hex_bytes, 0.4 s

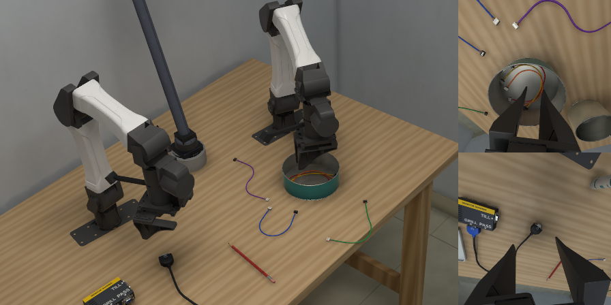R -300 1211 1309, 2 100 0, 33 0 95, 75. L 65 1271 1571, 0 100 0, -12 0 99, 28. Camera 1336, -6 61 79, 100 10 0

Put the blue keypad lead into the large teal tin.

8008008008008008000009F74D36FE8037EA9F0A06
